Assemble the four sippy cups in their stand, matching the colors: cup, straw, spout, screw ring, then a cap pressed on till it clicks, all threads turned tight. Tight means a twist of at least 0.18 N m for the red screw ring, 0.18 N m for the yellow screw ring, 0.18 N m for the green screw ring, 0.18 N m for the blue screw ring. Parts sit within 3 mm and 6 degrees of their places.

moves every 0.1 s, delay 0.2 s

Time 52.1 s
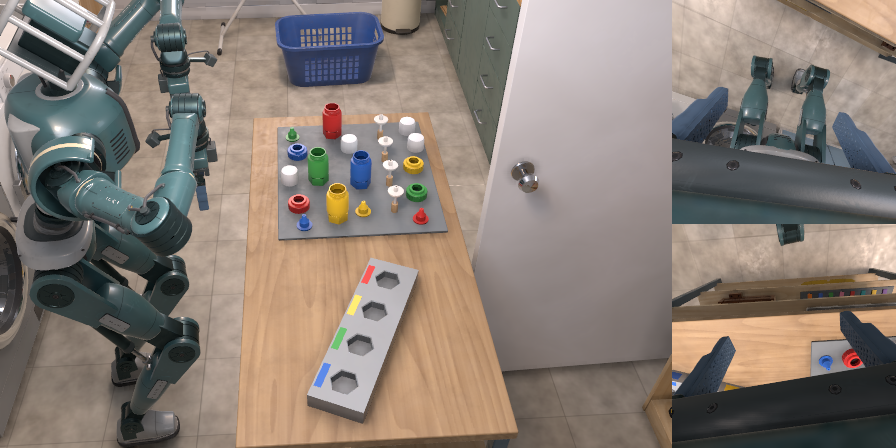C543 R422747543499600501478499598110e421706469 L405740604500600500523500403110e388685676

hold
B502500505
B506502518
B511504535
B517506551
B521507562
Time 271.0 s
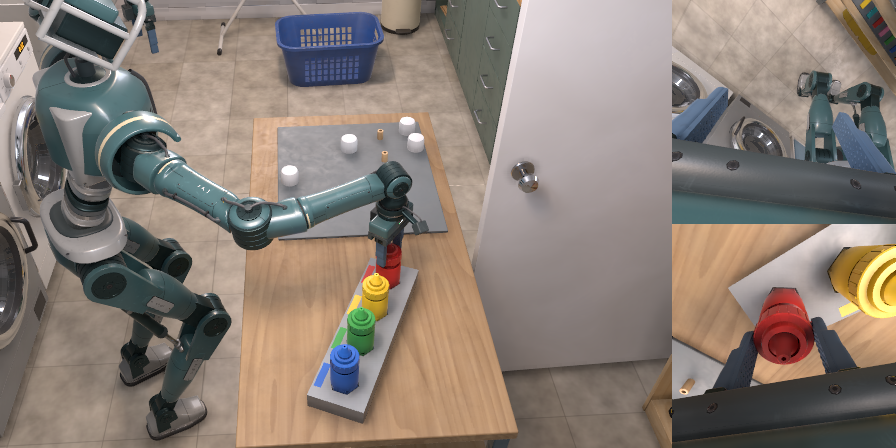C543 R528775520501600502434502425056e457729495 L361740699500600500556500417110e295718705

R501501501501509500500
R500501500501487499500
R500500499500467499500
R500500500499453500500
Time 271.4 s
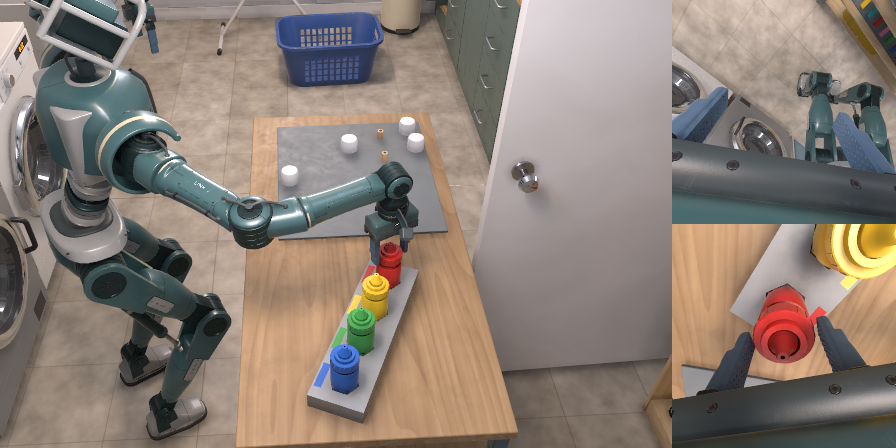C543 R528775521501600503415502448066e457728496 L361740699500600500556500417110e295718705

R500500500499446500500
R500500500500445500500
R500499499500445500500
R500500500499445500500
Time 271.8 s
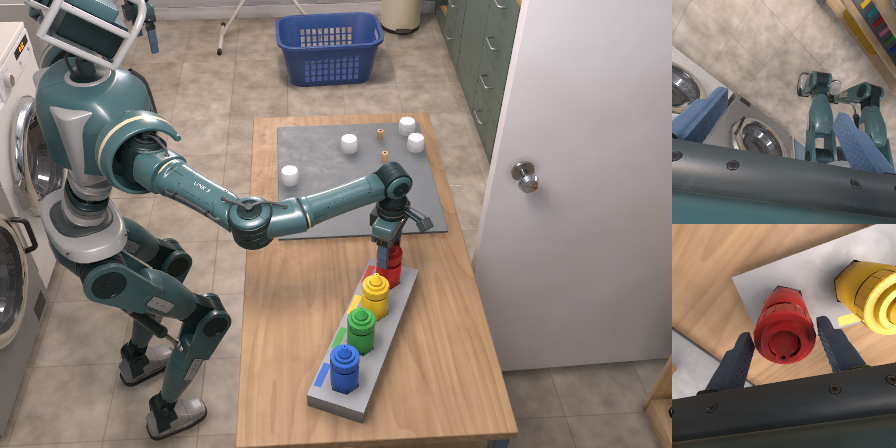C543 R528775521501600502466503406066e457728495 L361740699500600500556500417110e295718705

R500500500499444500500
R500500500500444500500
R500500500500445500500
R500500500500445500500
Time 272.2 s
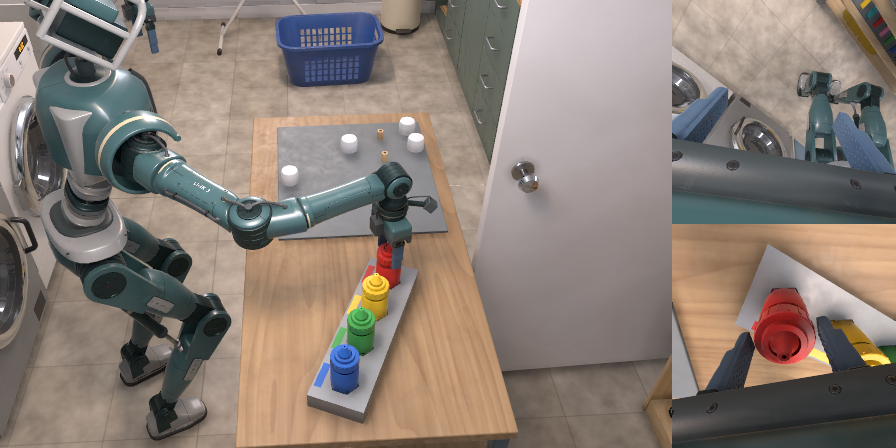C543 R528775520501600502545502410066e457728495 L361740699500600500556500417110e295718705

R500500500499445500500
R500500500499445500500
R500500500500445500500
R500500500500445500500e500496499
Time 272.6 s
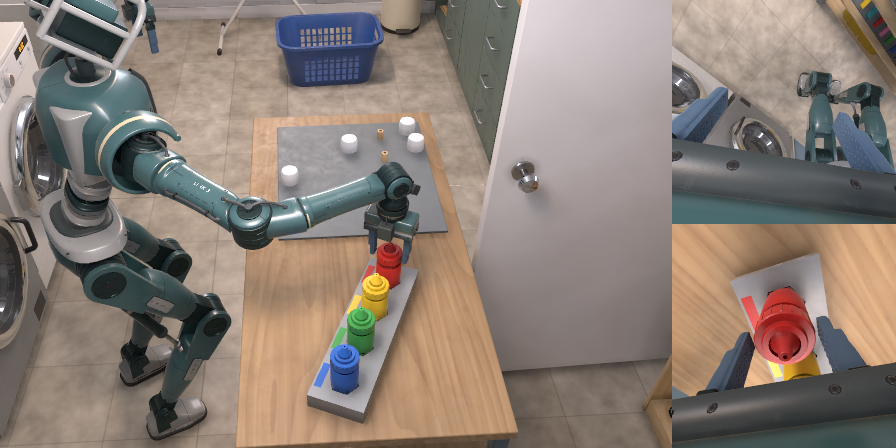C543 R528775520501600502595500470066e457728495 L361740699500600500556500417110e295718705

R500500500500445500500
R500500500500445500500
R500500500500445500500
R500500500499445499500
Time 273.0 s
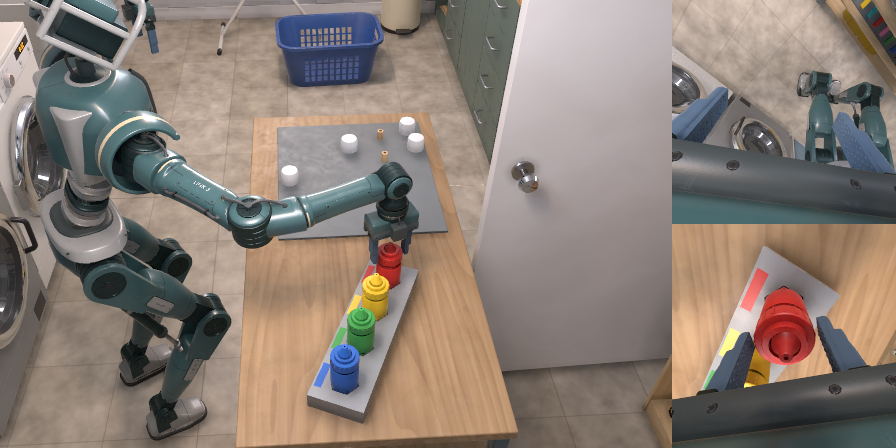C543 R528775520501600503588498547066e457727495 L361740699500600500556500417110e295718705

R500500500499445499500
R500500500499447500500
R500500500500458500500
R500500501500472500484
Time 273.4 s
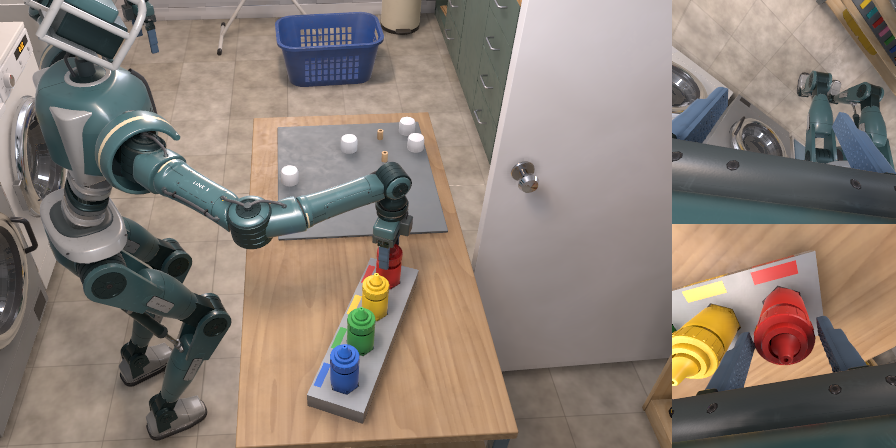C543 R528775520502600502528497596066e456727495 L361740699500600500556500417110e295718705

hold
R500500500500499500500
hold
hold
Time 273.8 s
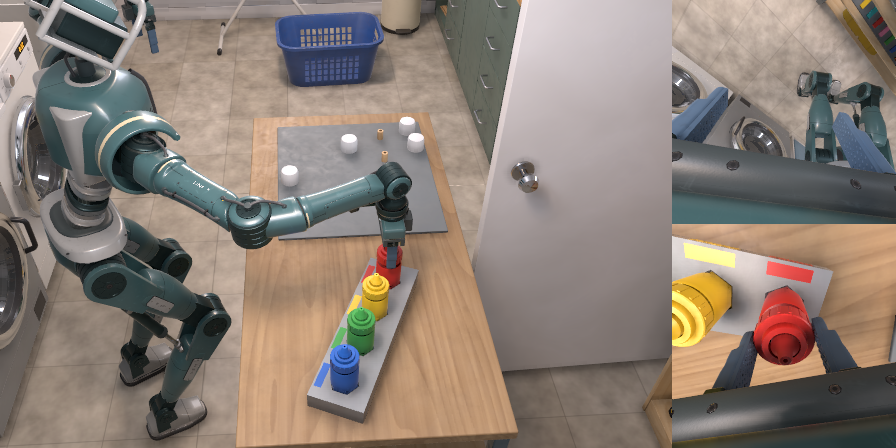C543 R528775521502600503494498600057e456727495 L361740699500600500556500417110e295718705

hold
R500500500500500500490
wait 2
R500500500500512500500
R500500500500526500500
R500500501500539500500
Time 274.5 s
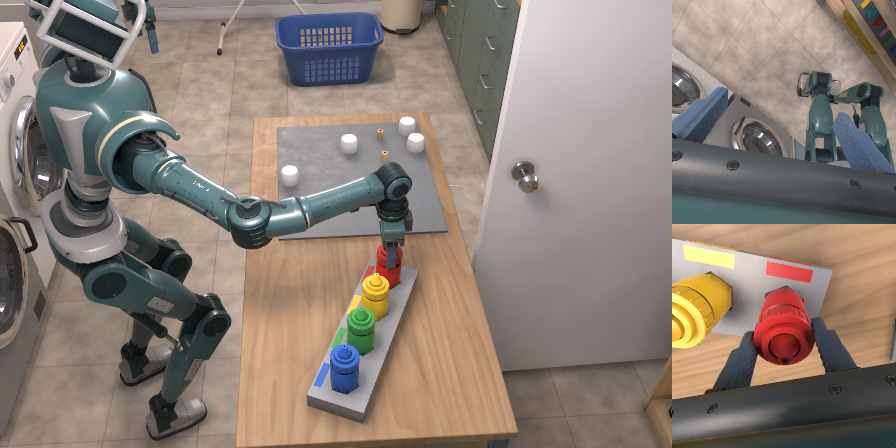C543 R528775520502600503495497600056e456727495 L361740699500600500556500417110e295718705

R500500500500547501500
R500500500501552501500
R500500500501553500500
R499500500501553500500
